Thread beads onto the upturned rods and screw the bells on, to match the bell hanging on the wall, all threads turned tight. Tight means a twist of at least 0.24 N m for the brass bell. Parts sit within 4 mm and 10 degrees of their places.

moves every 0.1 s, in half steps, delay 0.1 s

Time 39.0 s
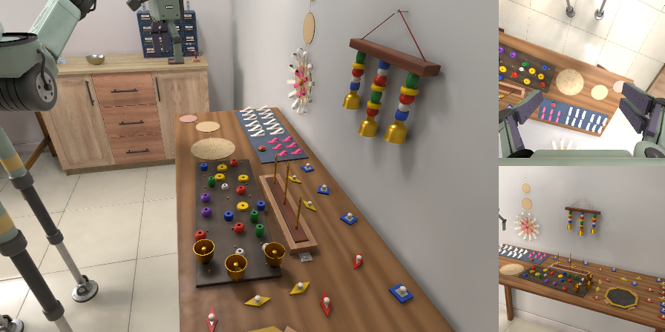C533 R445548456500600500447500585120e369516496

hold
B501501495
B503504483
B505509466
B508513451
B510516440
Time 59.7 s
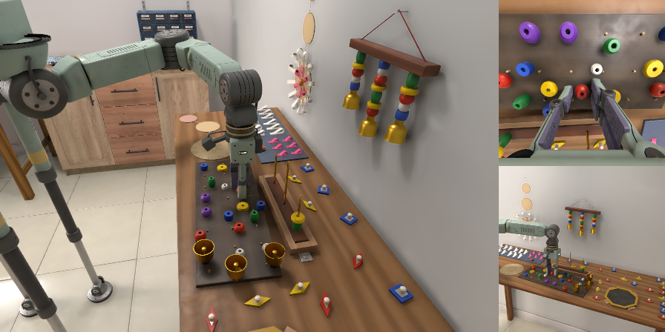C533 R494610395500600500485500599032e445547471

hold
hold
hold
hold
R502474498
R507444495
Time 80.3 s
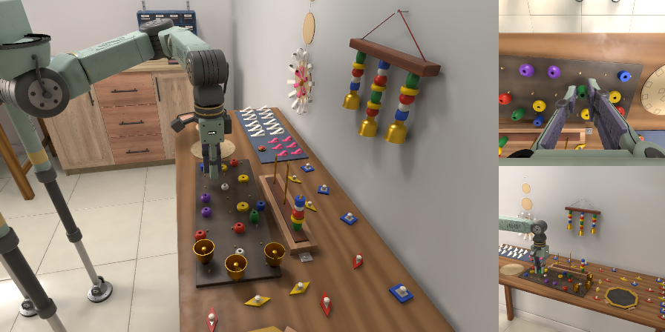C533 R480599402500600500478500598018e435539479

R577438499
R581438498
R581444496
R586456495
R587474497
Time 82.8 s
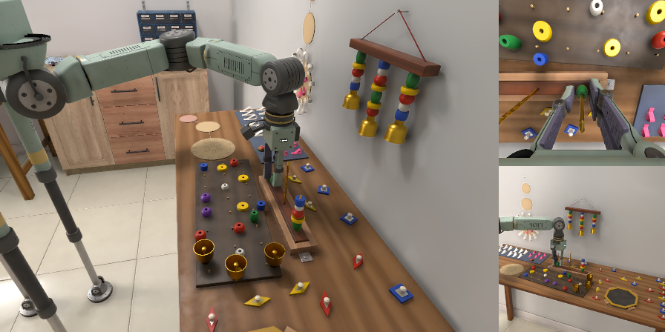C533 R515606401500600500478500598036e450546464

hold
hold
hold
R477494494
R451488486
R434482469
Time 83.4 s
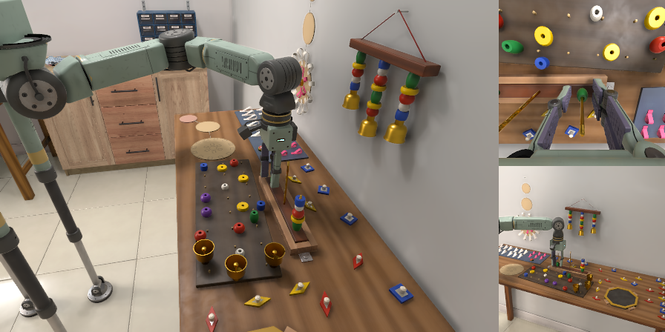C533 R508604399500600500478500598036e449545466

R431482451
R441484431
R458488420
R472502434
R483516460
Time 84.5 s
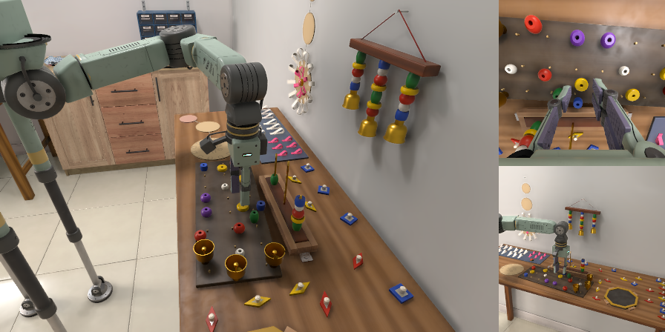C533 R496604381500600500478500598036e452542460

R500538500
R500536500
R500524500
R500512500
hold
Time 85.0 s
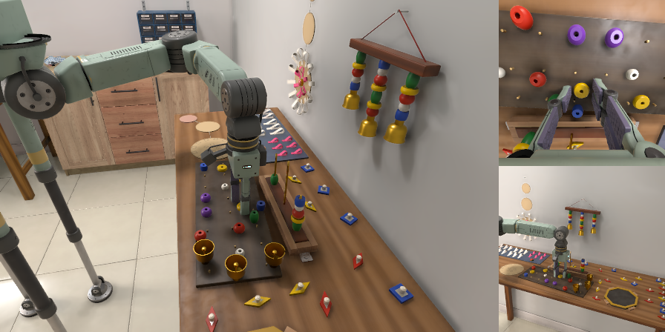C533 R496611381500600500478500598036e453546461

hold
R500500500500500498489
hold
hold
hold
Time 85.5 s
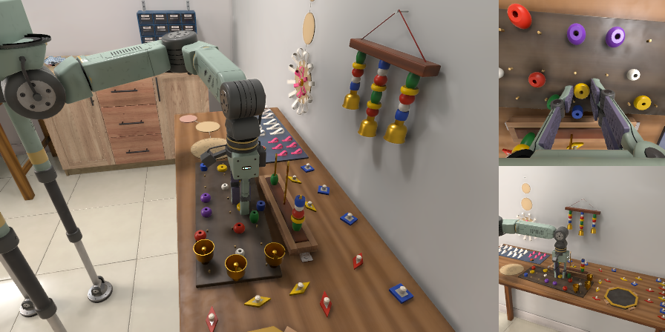C533 R496611381501600500478500598027e453546461

hold
hold
R502474502
R505446503
R515420516
R528412530
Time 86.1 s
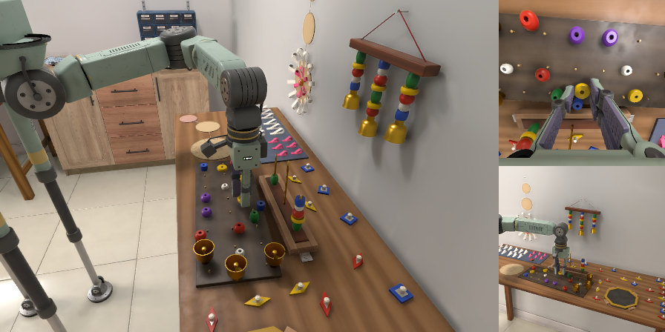C533 R497601382501600500478500598027e452541461

R540412542
R545420547
R554436555
R559458559
R554480553
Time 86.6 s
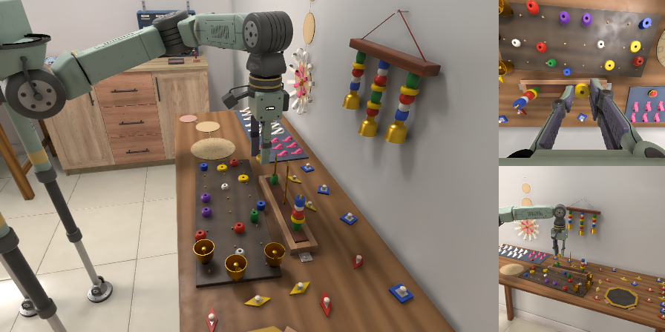C533 R511582397500600500478500598027e449534462

R539496540
R520504523
R507504507500500500500
hold
hold
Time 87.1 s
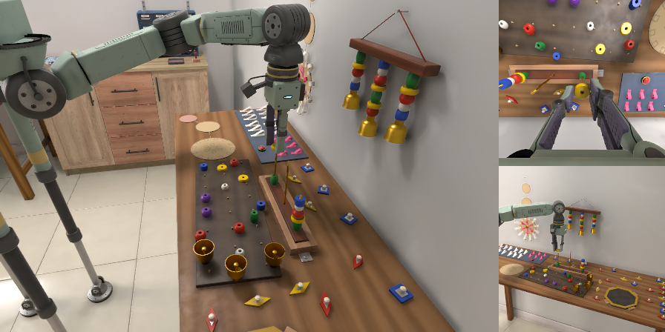C533 R515582401500600500478500598027e449535462

R498510500
R498520500
R500522500
R500520500
R500528500
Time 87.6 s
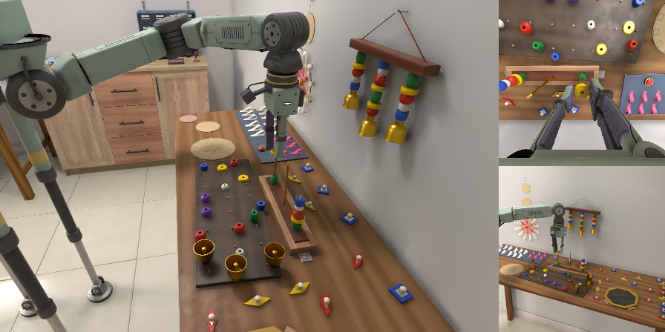C533 R515586401500600500478500598027e449536462

R500542500
R500556500
R500560500
R500546500
R500528500500500500509
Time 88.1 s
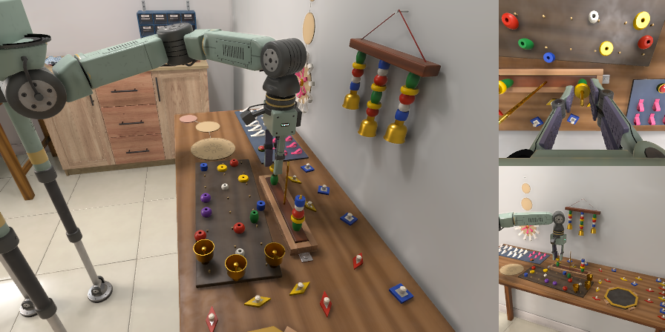C533 R515600401500600500478500598027e450543464

R500512500
hold
hold
hold
hold
R477496496
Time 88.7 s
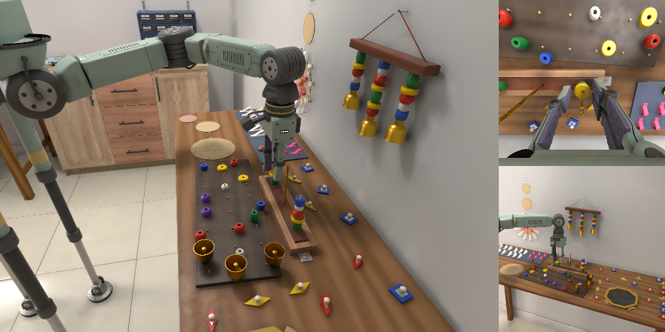C533 R515601401500600500478500598036e450544464

R452494490
R428490484
R416488486500500500496
R423492513e461496543
R435498546500500502500e450504553
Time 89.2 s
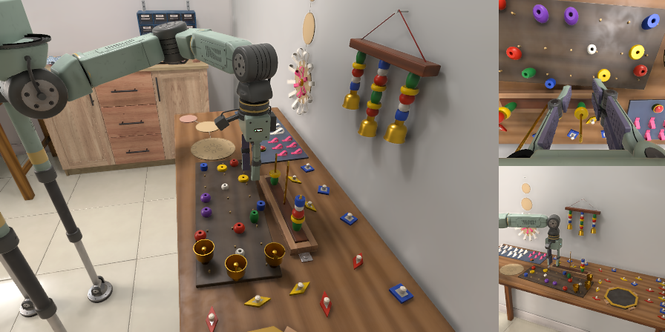C533 R496598401501600500478500598032e443541472

R456506575e441508559
R473508588e435512560
R480510597
R483512588
R487518563
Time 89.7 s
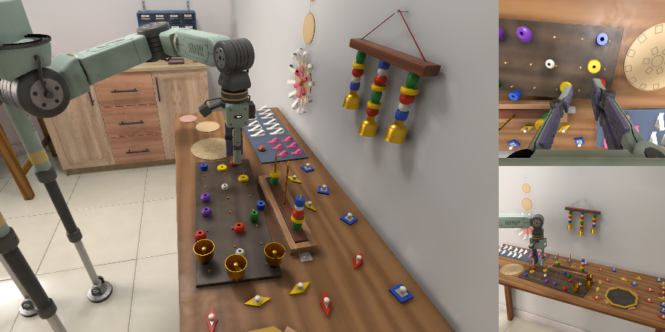C533 R489601422500600500478500598032e426544487

R492524538
R497518517
hold
hold
hold
R502518500
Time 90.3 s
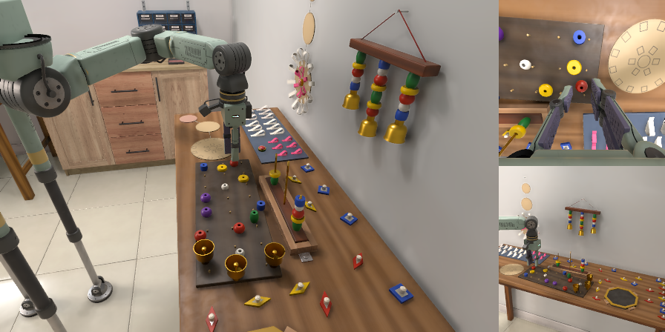C533 R488604427500600500478500598032e423546489

R502534500
R502532500
R500520498
R500510498
R500504500
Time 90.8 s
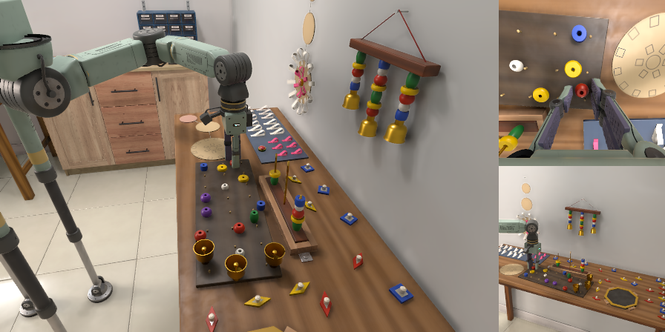C533 R488610427500600500478500598032e423549489

hold
R500500500500500500489
R500500500
hold
hold
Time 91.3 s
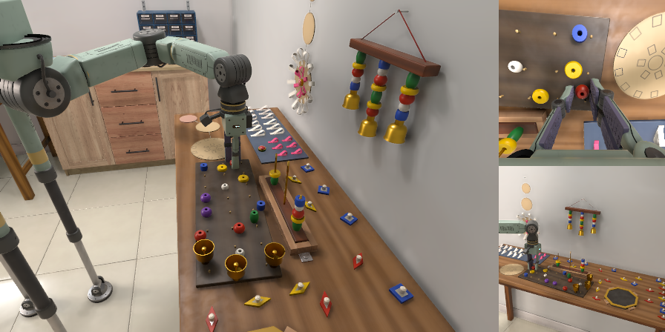C533 R488610427500600500478500598023e423549489

hold
hold
R502476498
R507452493
R521434480
R535430467
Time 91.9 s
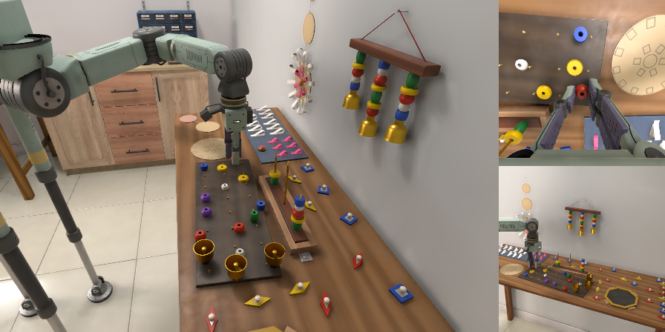C533 R490602425500600500478500598023e425545488

R545430456
R552434450
R554440448
R554444448
R559456443
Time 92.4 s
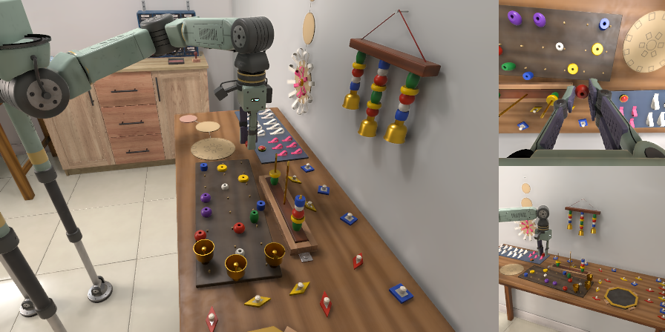C533 R504585412499600500478500598023e439536474

R561474443
R551492453
R537500465
R519504482
hold
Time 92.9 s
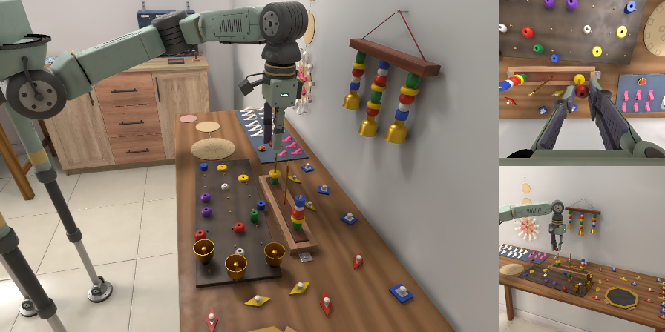C533 R515581401499600500478500598023e449534461

hold
hold
R500510500
R500522500
R500528500
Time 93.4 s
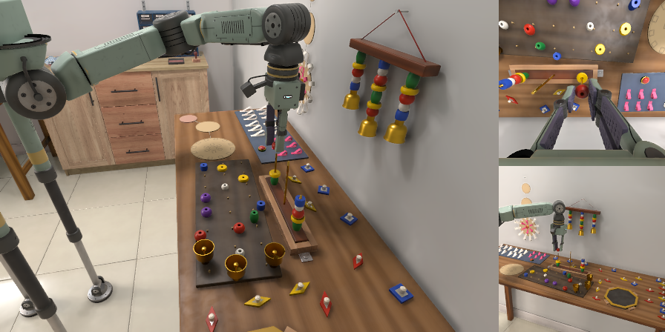C533 R515583401500600500478500598023e449536462

R500528500
R500544500
R500560500
R500554500
R500536500500500500509
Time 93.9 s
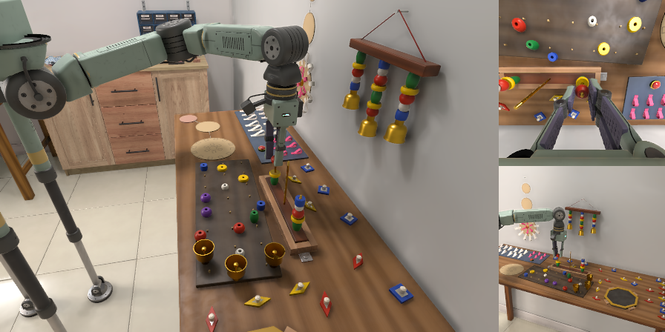C533 R515596401500600500478500598023e450541463

R500514500
hold
hold
hold
hold
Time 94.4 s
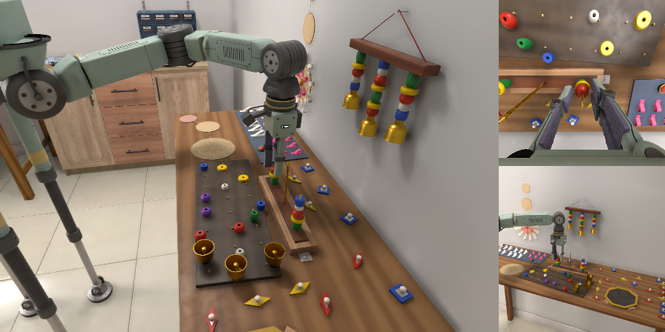C533 R515598401500600500478500598032e450542463

R500472500
R498442500500498500493
R492424499500496500500
R484428499500490500500
R473454499500478500500
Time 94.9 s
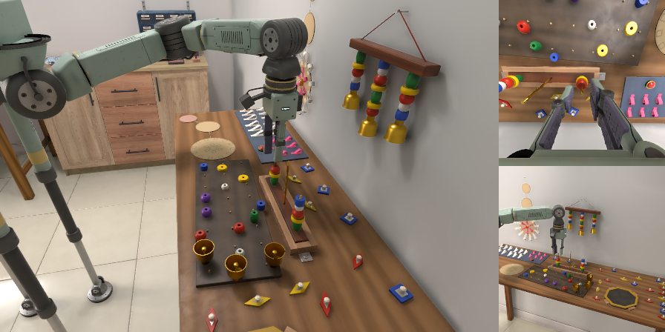C533 R513584401500600500475500597025e449535463

R463486498500468500500
R459508497500462500500
R457516497500462500500
R455524498500462500500
R453530498500462502500
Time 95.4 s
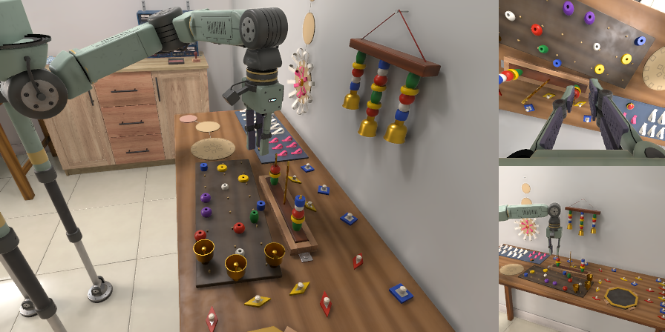C533 R503585400501600500445500583025e444533468

R453532498498462502500
R455534496498462500500
R457534497500462500500
R455536498500462502500
R457536497500462500500
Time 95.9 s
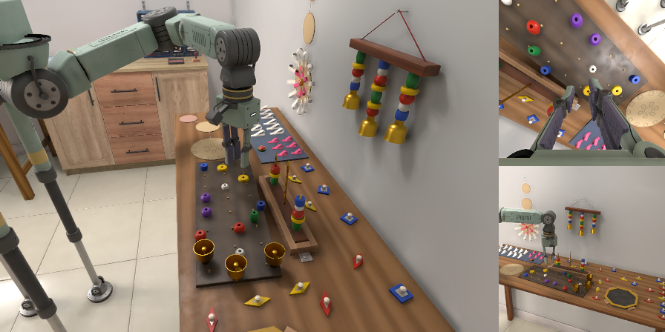C533 R490594400500600500419500559025e439534474

R463536498500464500500
R471542499498476500500
R484542499498488500500
R492528499
hold
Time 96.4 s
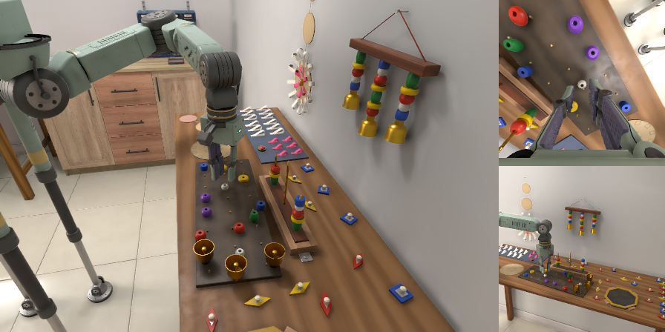C533 R484604399500600500409500542025e437536477

hold
hold
R502518500
R502534500
R500536500
R500524500
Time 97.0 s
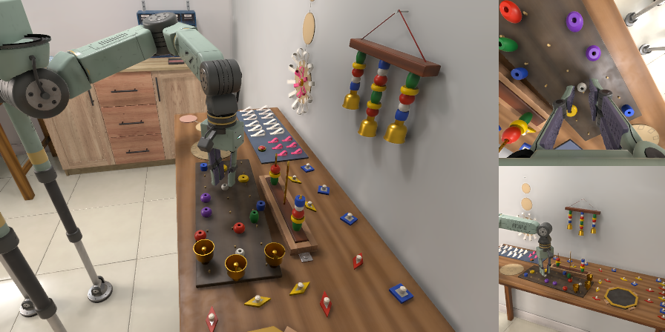C533 R484608399500600500409500542025e438539477

hold
R500502500
R500500500500500500489
hold
hold
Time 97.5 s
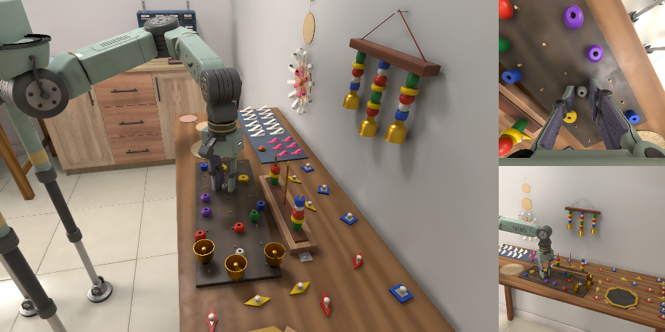C533 R484611399500600500409500542019e438539477

hold
hold
hold
R504472501
R510444500500504500500
R518434501500516500500
